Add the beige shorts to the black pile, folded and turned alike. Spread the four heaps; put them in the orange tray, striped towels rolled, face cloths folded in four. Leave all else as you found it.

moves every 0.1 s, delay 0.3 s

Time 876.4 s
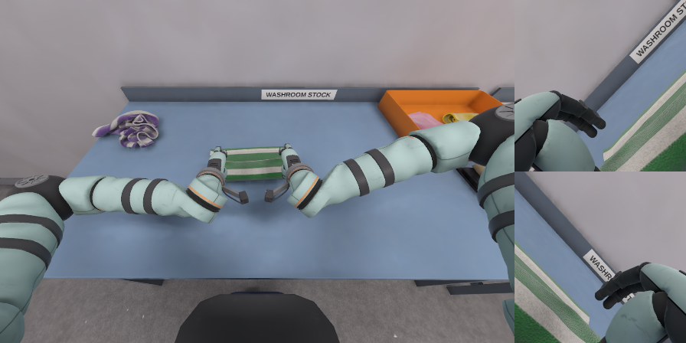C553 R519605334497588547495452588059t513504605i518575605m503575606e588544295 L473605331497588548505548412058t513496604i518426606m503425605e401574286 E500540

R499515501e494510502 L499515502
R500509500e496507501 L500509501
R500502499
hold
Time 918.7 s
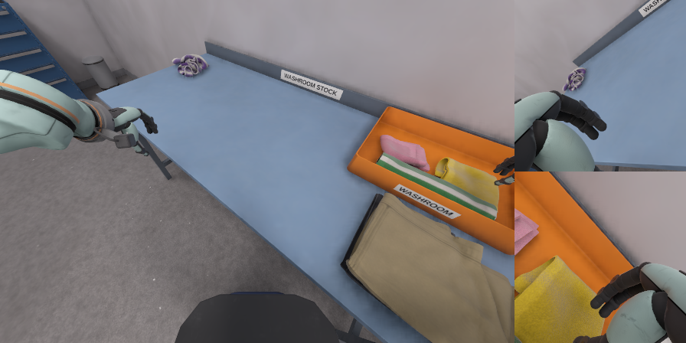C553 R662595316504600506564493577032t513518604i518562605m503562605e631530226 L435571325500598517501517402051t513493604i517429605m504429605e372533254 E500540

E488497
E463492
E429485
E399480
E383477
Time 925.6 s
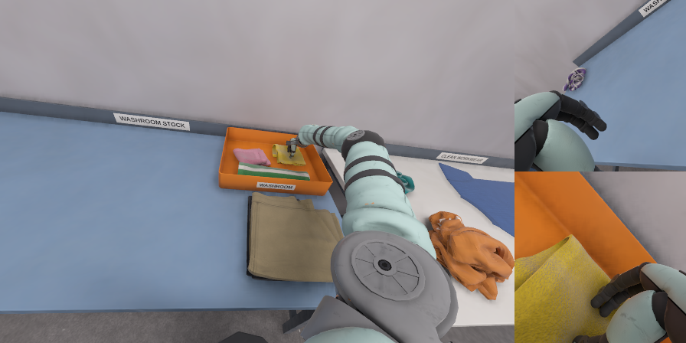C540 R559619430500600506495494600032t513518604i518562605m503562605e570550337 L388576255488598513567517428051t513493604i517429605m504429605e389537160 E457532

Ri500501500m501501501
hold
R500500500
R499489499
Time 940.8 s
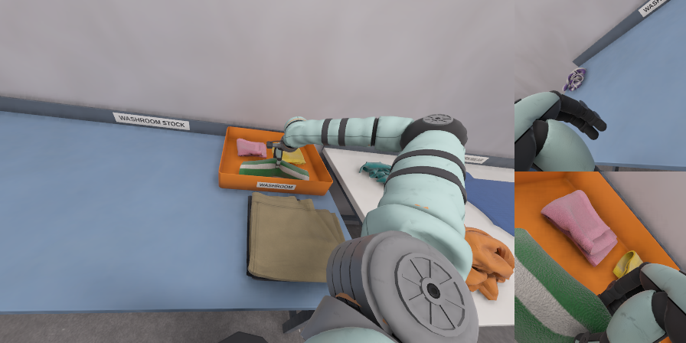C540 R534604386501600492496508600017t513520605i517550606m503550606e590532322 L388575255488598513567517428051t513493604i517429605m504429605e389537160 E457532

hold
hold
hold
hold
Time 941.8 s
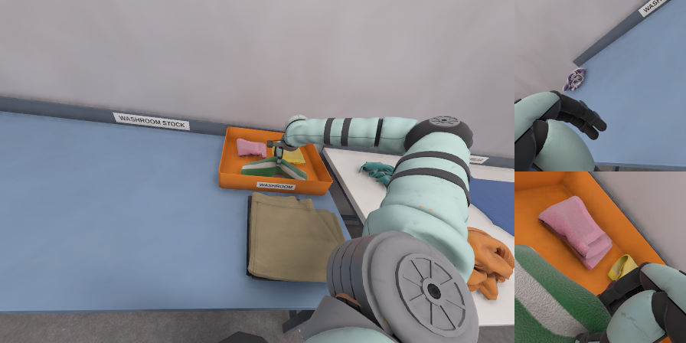C540 R534603386500600493495507600017t513520605i517550606m503550606e590532321 L388575255488598513567517428051t513493604i517429605m504429605e389537160 E457532

R500510502495500500500
R500511503495500499500
R500512504493500499500
R500512504492500500500
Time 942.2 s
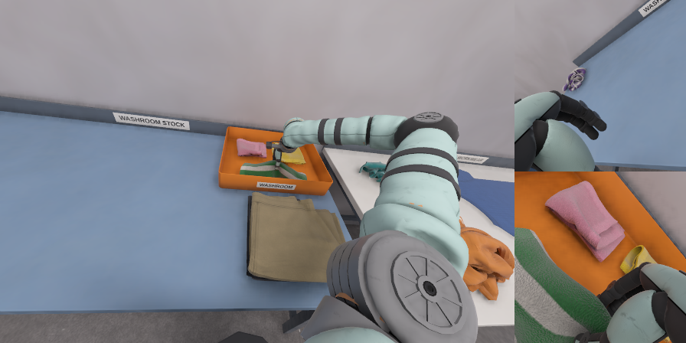C540 R534609387500599484495516599017t513520605i517550606m503550606e586532324 L388575255488598513567517428051t513493604i517429605m504429605e389537160 E457532

R500512505492500500500
R500512505492500499500
R500507502495500500500
hold
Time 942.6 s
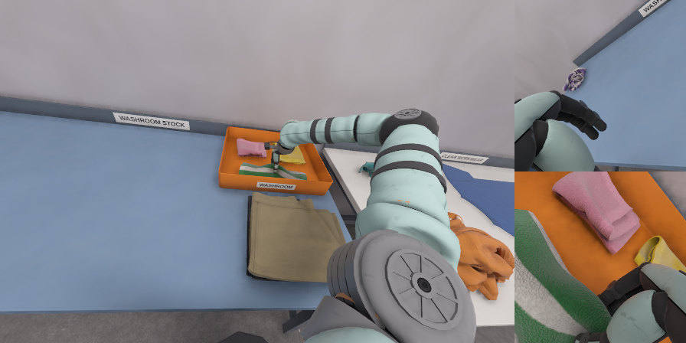C540 R534615389501596474496526596017t513520605i517550606m503549606e580533328 L388576255488598513567517428051t513493604i517429605m504429605e389537160 E457532

hold
R501500499
hold
Rt500504500i500499500m500499500
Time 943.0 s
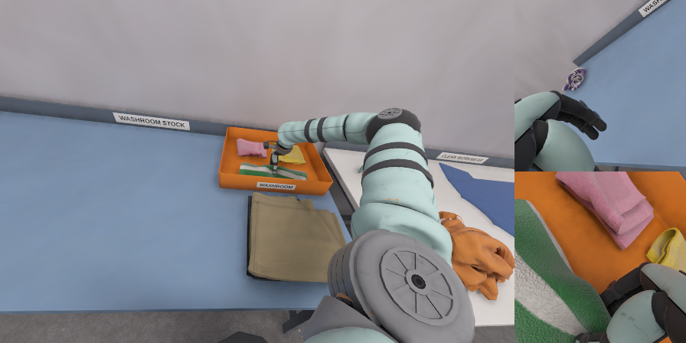C540 R534618390501594466496534594017t513520605i517549606m503549606e576534331 L388576255488598513567517428051t513493604i517429605m504429605e389537160 E457532

R501500499t500497500i501507501m500508501
Rt500487500i501520501m500517501
Rt500481500i500527500m500526500
Rt500482499i500523498m500523498
Rt500485498i499513498m500515498
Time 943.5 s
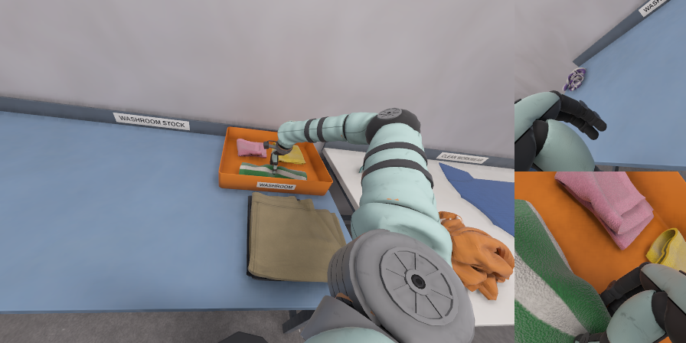C540 R534618391501594466496534594022t512519605i518553606m503552606e576534331 L388576255488598513567517428051t513493604i517429605m504429605e389537160 E457532

Rt500490498
R500498499t500493499i500501500m500502500
Rt500499500
R500498499501500500500t500504501
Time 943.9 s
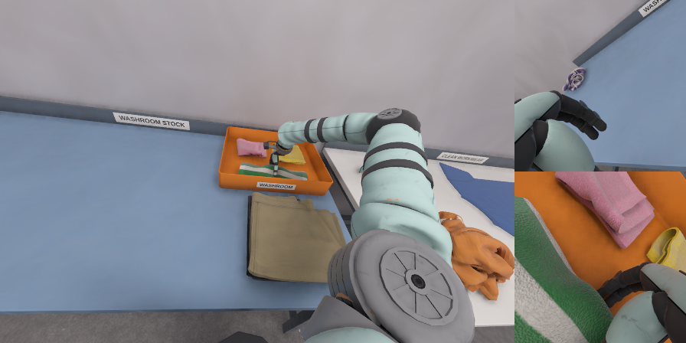C541 R534618390501594466496534594066t513499604i518578605m503577605e576534331 L388575255488598513567517428051t513493604i517429605m504429605e389537159 E457532

R500497500502500500500
R500496500502500500500t500504501
R500496500503500500500
R500495500504500500500
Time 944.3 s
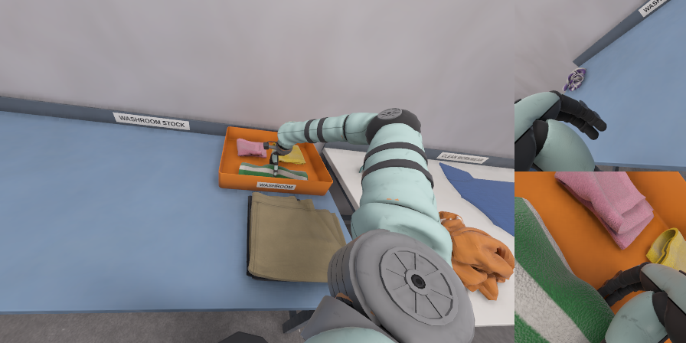C540 R534618390501594467496533594069t512497604i518578605m503578605e576534331 L388575255488598513567517428051t513493604i517429605m504429605e389537159 E457532

R500493500504500500500
R500492500504500500500
R501491499504500500500
R502490498505500500500
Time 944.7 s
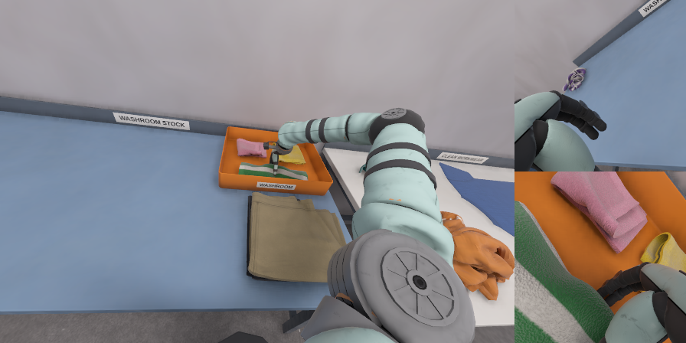C540 R534617391501596472496528596066t512500605i518578605m503578605e577534330 L388575255488598513567517428051t513493604i517429605m504429605e389537160 E457532

R503487498505500501500
R507482497504500501500
R512480495504500500500
R517481493
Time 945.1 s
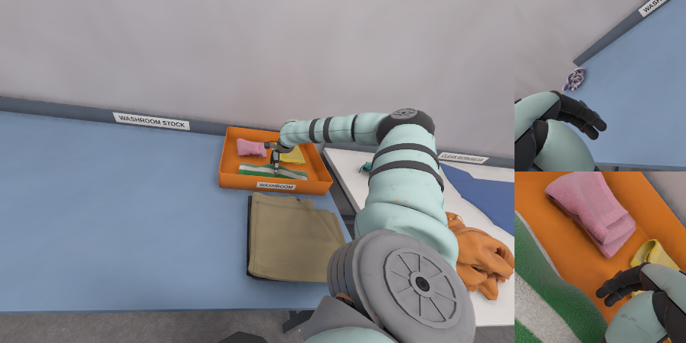C540 R535613391501598478496522598066t512500605i518578605m503578605e580533328 L388576255488598513567517428051t513493604i517429605m504429605e389537160 E457532

R521484492
R523486492
R523487492
R522490492
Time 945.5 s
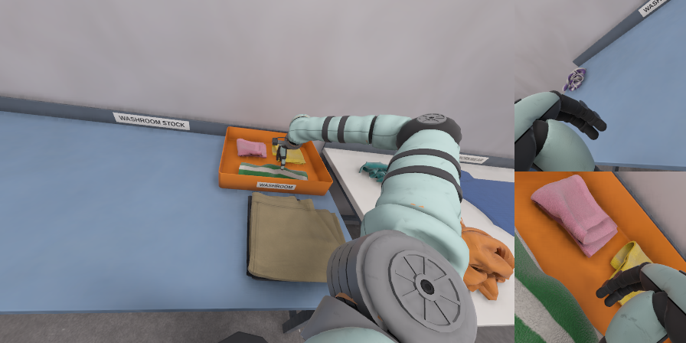C540 R540606390501599483495517598066t512500605i518578605m503578605e588532323 L388575255488598513567517428051t513493604i517429605m504429605e389537160 E457532

R522493491
R523494491
R521495492
R512497495
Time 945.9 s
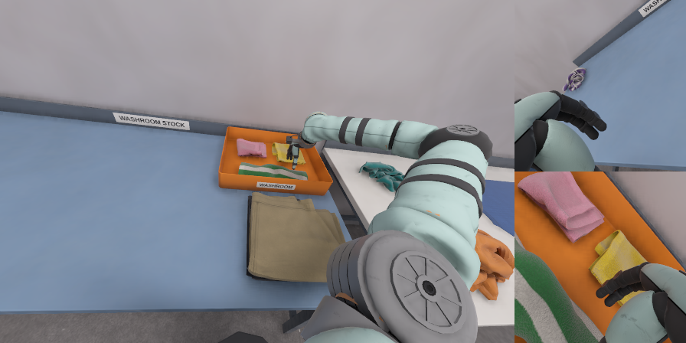C540 R550601387501599483495517598066t512500605i518578605m503578605e596533316 L388575255488598513567517428051t513493604i517429605m504429605e389537160 E457532

R504498498
R500498499
hold
hold
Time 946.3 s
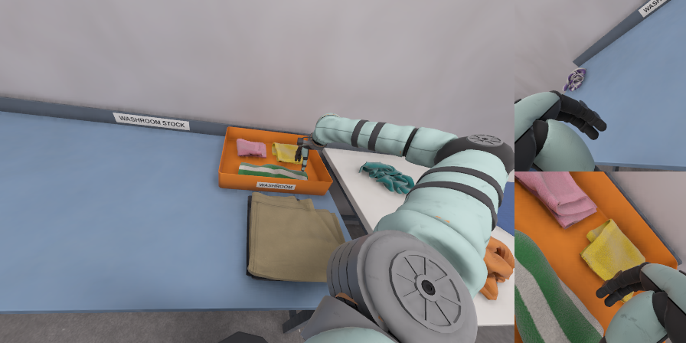C540 R557600384501599483495517598066t512500605i518578605m503578605e601534311 L388575255488598513567517428051t513493604i517429605m504429605e388537160 E457532

R499498499
R497498499500499500500 B500499498
R495498499 B500499496
R493499500 B500499495
R491499500500499500500 B500498494
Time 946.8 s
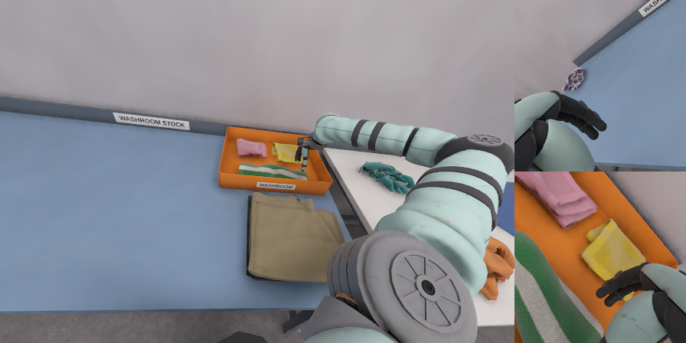C540 R557600384501598483495517598066t512500605i518578605m503578605e601534311 L388575255488598513567517428051t513493604i517429605m504429605e389537160 E457532

R489498499500498500500 B500498493
R488498500500498500500 B500498492
R486498500501498500500 B499497490
R484498499501498500500 B499497489
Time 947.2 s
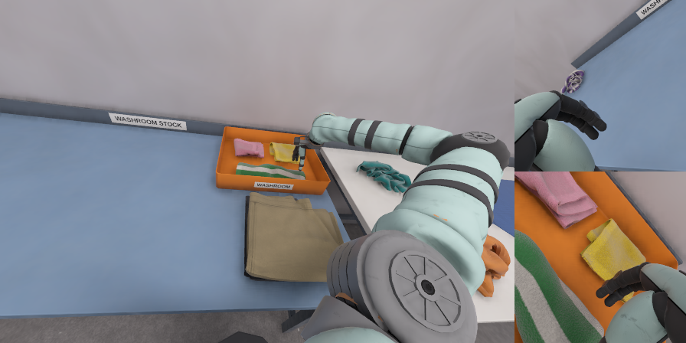C540 R554600385501598482494518598066t512500605i518578605m503578605e600534312 L388576255488598513567517428051t513493604i517429605m504429605e389537160 E457532

R484498499500498500500 B500497488
R481498500500497501500 B500496487
R479498500500497501500 B499496486
R478499499500497500500 B499496485
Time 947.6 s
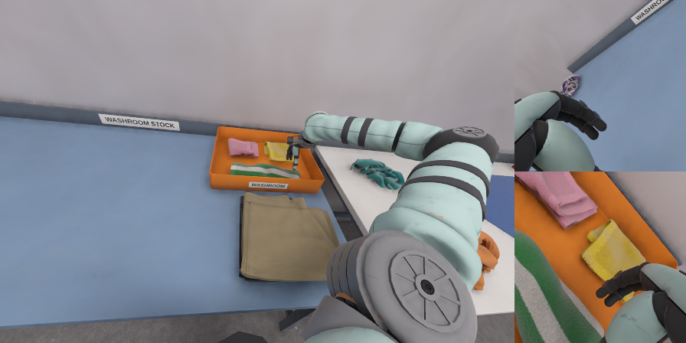C540 R548600385502599483491517598066t512500605i518578605m503578605e597533315 L388576255488598513567517428051t513493604i517429605m504429605e389537160 E457532

R477498498500497500500 B500496484
R475498498500496500500 B500495483
R473498498500496500500 B499495482
R473499498500496500500 B499495481
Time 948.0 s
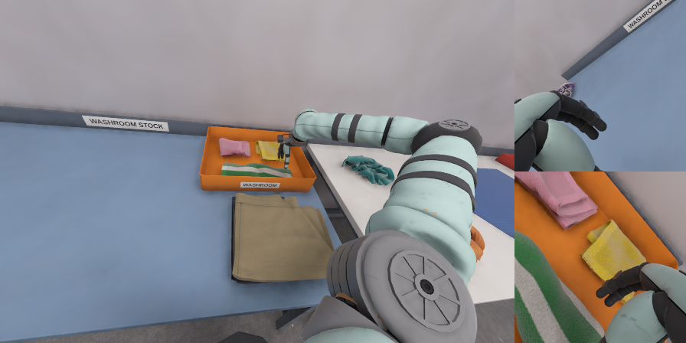C540 R538600385503598483487517598066t512500605i518578605m503578605e593532319 L388576255488598513567517428051t513493604i517429605m504429605e389537160 E457532

R472498497500496500500 B499494480
R470498496500496501500e479495512 B499494479
R470499495500496501500 B500494479
R469498495501495500500 B500494478
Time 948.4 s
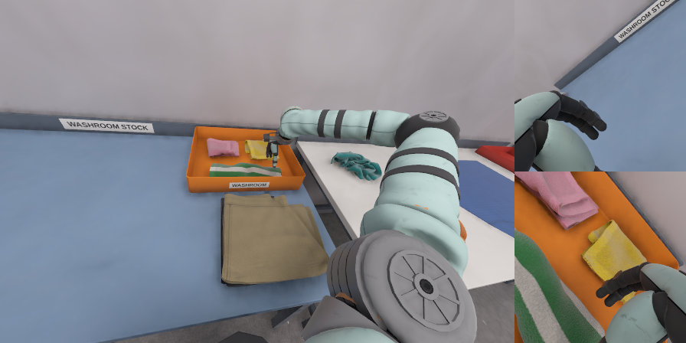C540 R527600384504598483481518597066t512500605i518578605m503578605e586531324 L388576255488598513567517428051t513493604i517429605m504429605e389537160 E457532

R467498495501495500500 B499494477
R467498494500496500500 B499494477
R468498493500496501500 B499494477
R467498492500495501500 B499493477
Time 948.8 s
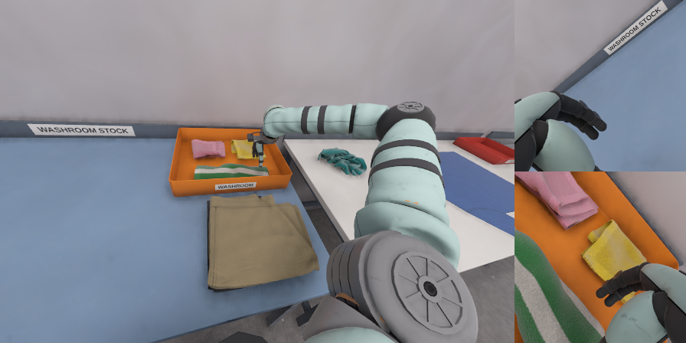C540 R513601383505598483474517595066t512500605i518578605m503578605e577530329 L388576255488598513567517428051t513493604i517429605m504429605e389537160 E457532

R466498491500495500500 B499493476
R466499491500495500500e471497507 B499494476
R466499491500495501500 B499494476
R466497490500495501500 B499493476
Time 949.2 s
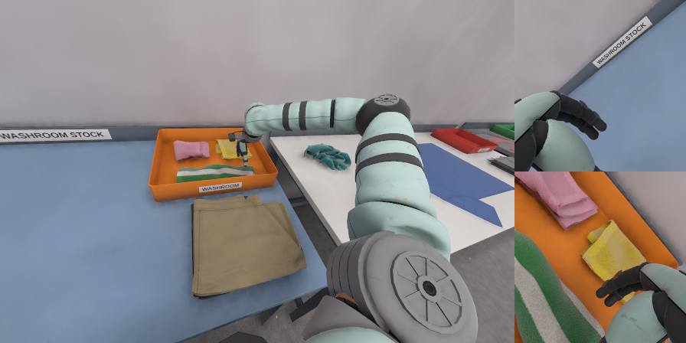C540 R498600380506598484468517593066t512500605i518578605m503578605e567529334 L388576255488598513567517428051t513493604i517429605m504429605e389537160 E457532

R467498489500495500500 B500493476
R468499489501495500500 B500493476
R468499488501495501500 B499493476
R468498487500495501500 B499494476
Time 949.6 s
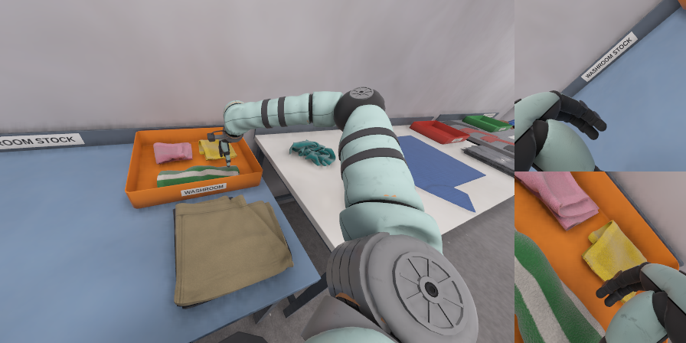C540 R482600377507598484461518590066t512500605i518578605m503578605e555528336 L388576255488598513567517428051t513493604i517429605m504429605e389537160 E457532

R469497486500496500500 B499494476
R469498486500496500500 B499493477
R470498487500495501500e473502498 B499494478
R472499487500495501500e474502497 B499494478
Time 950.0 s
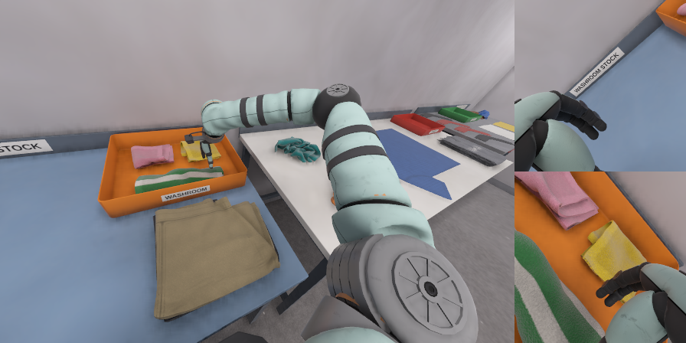C541 R468600371508598485454518587066t512500605i518578605m503578605e543529337 L388576255488598513567517428051t513493604i517429605m504429605e389537159 E457532

R473498486501496500500e473502496 B499494478
R474499486501496500500 B500494479
R475498486500496501500 B500494480
R476499486500496501500 B499495481
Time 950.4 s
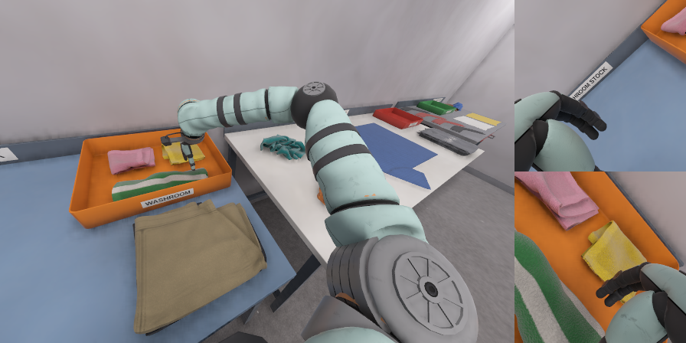C540 R454600366509598485448518583066t512500605i518578605m503578605e532529336 L388576255488598513567517428051t513493604i517429605m504429605e389537160 E457532

R477499486500496501500 B499495481
R478498486500496500500 B499495482
R480498487500497500500 B499495483
R482498488500497501500 B500496484
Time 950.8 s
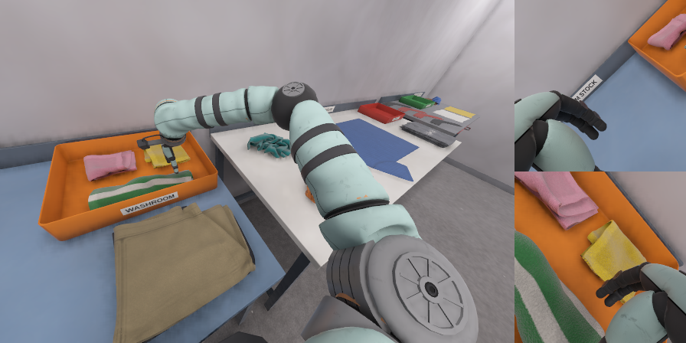C540 R442600360510598486443518580066t512500605i518578605m503578605e522531334 L388576255488599513567517428051t513493604i517429605m504429605e389537159 E457532

R483498489500497501500 B500496485
R484499489501497500500 B500496487
R486499489 B500497488
R487498490500498501500 B499497488
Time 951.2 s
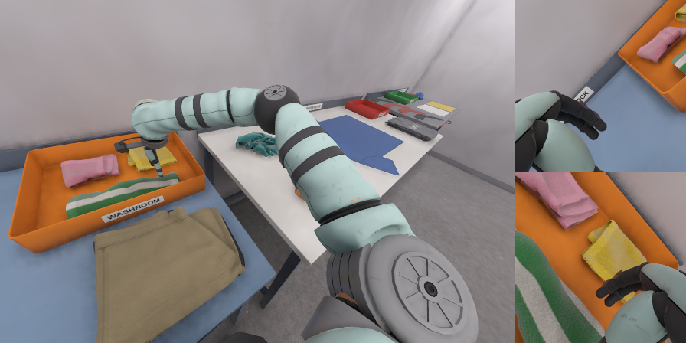C540 R433600354511598486439518577066t512500605i518578605m503578605e514533332 L388576255488598513567517428051t513493604i517429605m504429605e389537160 E457532

R489498491500498501500 B499497489
R492498492500498500500 B500497491
R492498493500498500500 B500498492
R493499495 B500498494
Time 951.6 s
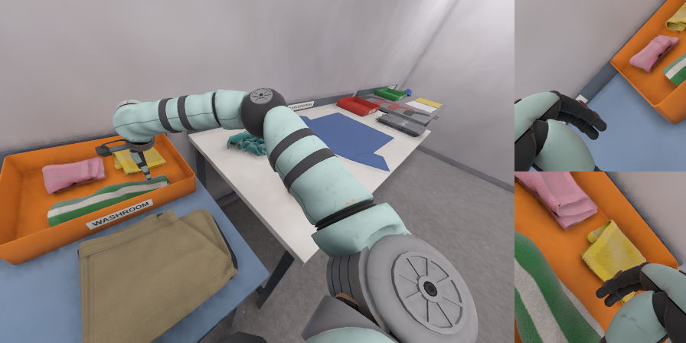C540 R426600350512598487436517575066t512500605i518578605m503578605e508534329 L388576255488598513567517428051t513493604i517429605m504429605e389537159 E457532

R495499495500499500500 B500498495
R497499496 B500499496
R499498497 B500500497
R500498498
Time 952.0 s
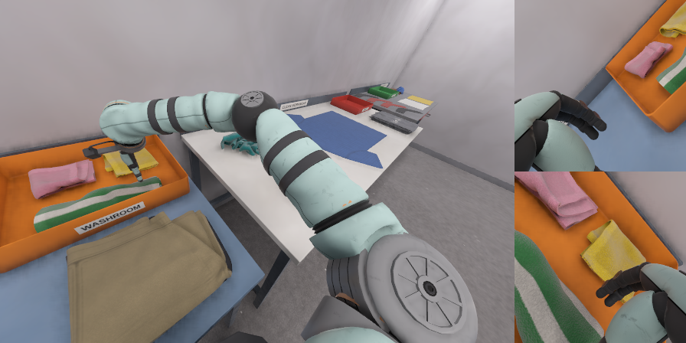C540 R421600347512598487434518573066t512500605i518578605m503578605e505535327 L388576255488598513567517428051t513493604i517429605m504429605e389537160 E457532

hold
hold
hold
E502500
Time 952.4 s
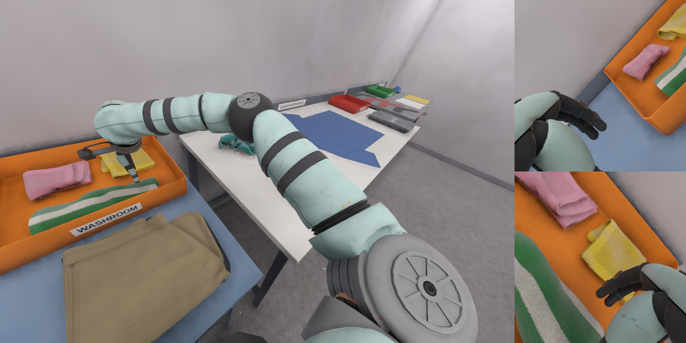C540 R420600346512598487434518573066t512500605i518578605m503578605e503536326 L388576255488598513567517428051t513493604i517429605m504429605e389537160 E457532

E518503
E548509
E581516
E608522
E619524
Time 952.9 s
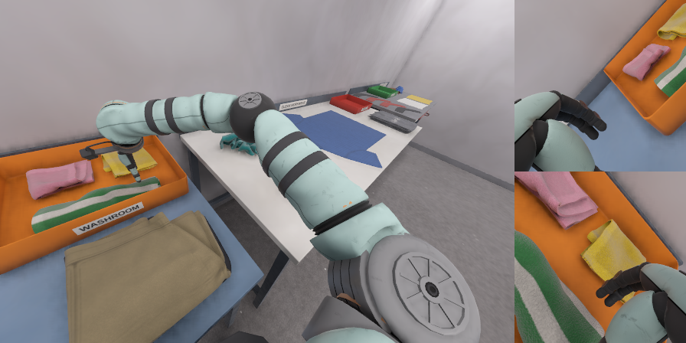C541 R422600348512598487435518574066t512500605i518578605m503578605e505536326 L388576257488598513566517427051t513493604i517429605m504429605e388537162 E458532

E613523
E590518
E555511
hold
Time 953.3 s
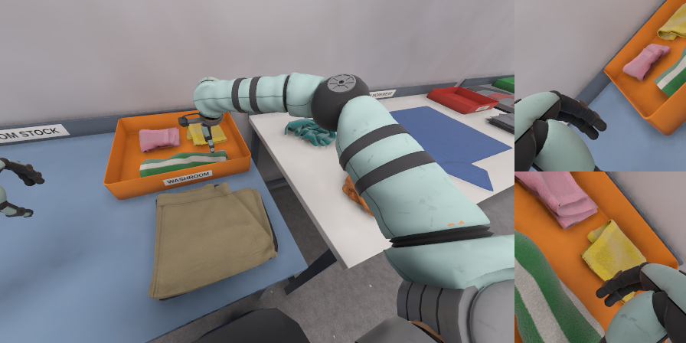C548 R476598369506598483470518594066t512500605i518578605m503578605e544533317 L409573299495598517532517407051t513493604i517429605m504429605e371534212 E482536

hold
hold
hold
hold
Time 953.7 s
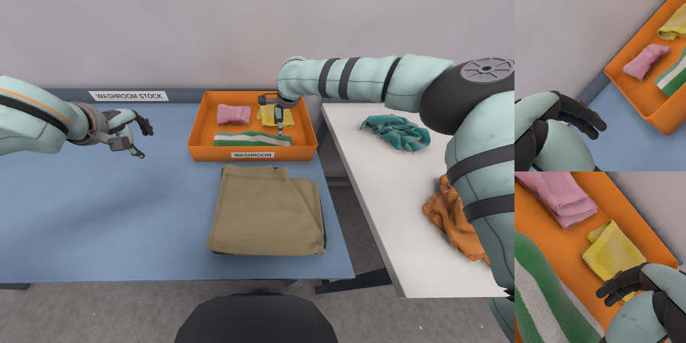C553 R519596370500598482499518598066t512500605i518578605m503578605e568531300 L434571324500598517502517402051t513493604i517429605m504429605e372532252 E499540

hold
L513501509498500500500t500502500i500497500m500497500
L524503520495500500500t500508500i500492500m500492500
L528504525494500500500t500508500i500492500m500491500
L529504524495501500500i500494500
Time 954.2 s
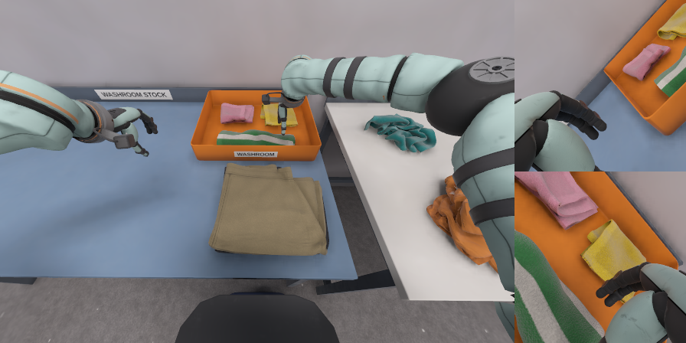C553 R521596370500598482500518598066t512500605i518578605m503578605e569531300 L436571325500599517502517401051t513493604i517429605m504429605e372532253 E500540

L529504522495501500500t500503500
L528503522495500500500
L527503523495500500500
L527505523495501500500
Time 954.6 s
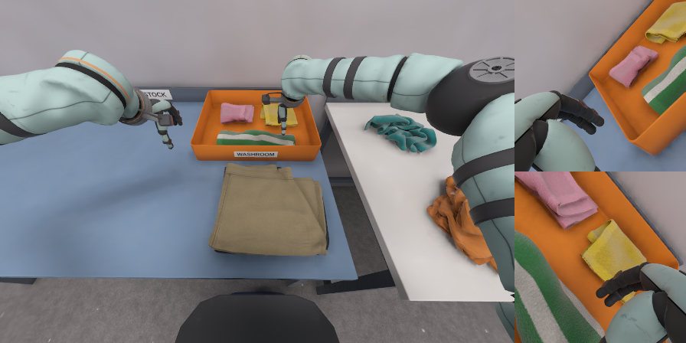C553 R520596370500598482500518598066t512500605i518578605m503578605e569531299 L448574335500600508501508400067t513500604i518421606m504420605e381537270 E500540

L524512524496501500500
L521518525496500500500
L518521525495500500500
L518521524495500500500
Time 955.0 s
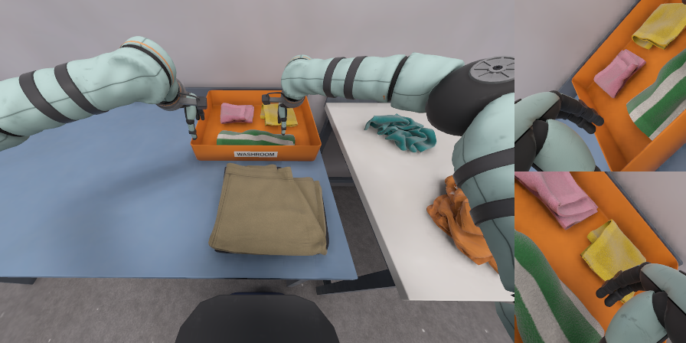C553 R520596370500598482500518598066t512500605i518578605m503578605e569531299 L460577346500600499500499400069t513501604i518420606m504420605e393540284 E500540

L518521524496500500500
L518521525496500500500
L518521525496500500500
L517520523496500499500
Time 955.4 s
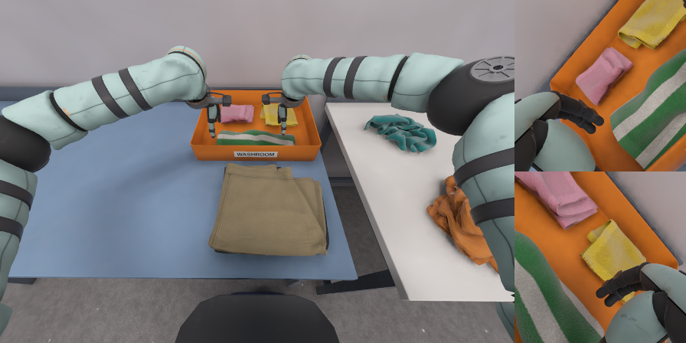C553 R520596370500598482500518598066t512500605i518578605m503578605e569531299 L468587357500599490500490401069t513501604i518420606m504420605e406546293 E500540

L510512513
hold
L499498499501499500500
hold
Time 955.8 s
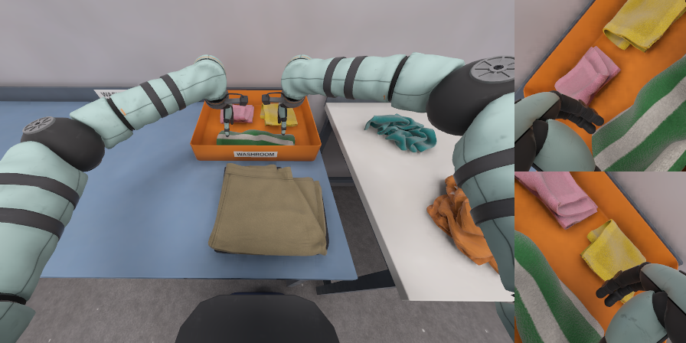C553 R520596370500598482500518598066t512500605i518578605m503578605e569531299 L475596368500598482500482402069t513501604i518420606m504420605e421551299 E500540

hold
L500499499
hold
L499499499
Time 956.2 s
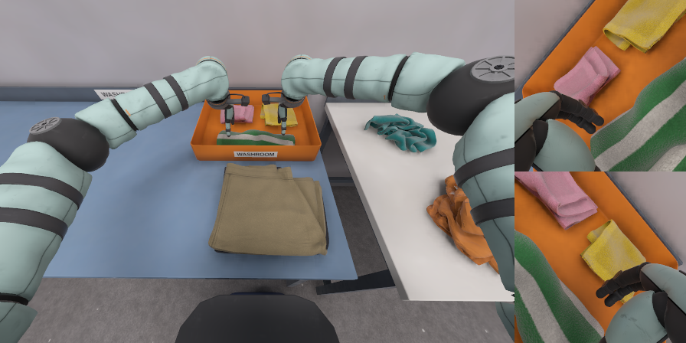C553 R520596370500598482500518598066t512500605i518578605m503578605e569531299 L476596368500598482501482402069t513501604i518420606m504420605e423552299 E500540

hold
L499499499
hold
hold
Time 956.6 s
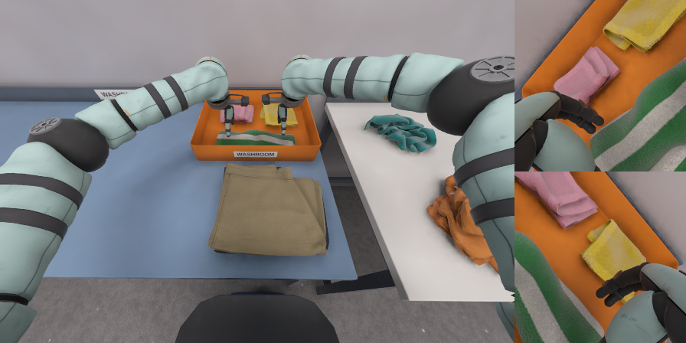C553 R520596370500598482500518598066t512500605i518578605m503578605e569531299 L475597368500598483501483402069t513501604i518420606m504420605e423552299 E500540

hold
R500503500499500500500t500496500i500503500m500503500 L500503502t500502500i500498500m500498500
R501508501 L500508506499500500500
R501511502499500500500t500497500i500503500m500503500 L500510508498501500500m500499500
R501511502499500500500 L499510508498500500500
